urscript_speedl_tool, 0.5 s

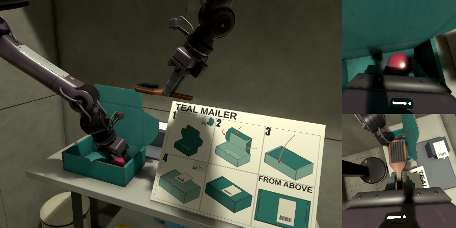R 6 136 593, -44 87 23, 48 1 88, 17. L -150 431 722, 29 85 44, 84 0 -55, 67. Base. Camera 454, 2 32 95, 100 -7 0

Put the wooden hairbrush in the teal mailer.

speedl(in_tool([0.001, 0.000, 0.002, 0.00, 0.00, 0.00]), a=5) # right
rq_move(228) # right
speedl(in_tool([0.016, -0.001, -0.042, 0.00, 0.00, 0.01]), a=5) # left
rq_move(87) # left
set_base([0.000, 0.000, 0.000])
